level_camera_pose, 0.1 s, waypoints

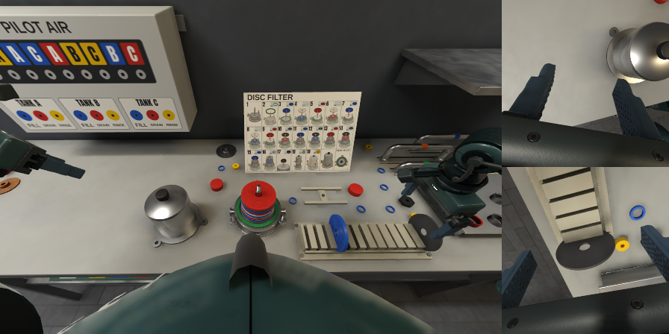R 424 411 232, 15 99 1, 0 -1 100, 108. L -398 289 270, 18 91 38, 91 0 -42, 61. Base. Head 0 47. Camera 560, 0 73 68, 100 0 0
R606603308515599501500499600108 L401572318518591538591500458061 B500500500 E500500

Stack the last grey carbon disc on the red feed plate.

R620604306535594501499499600108 L401572318518591538590500457061 E497496
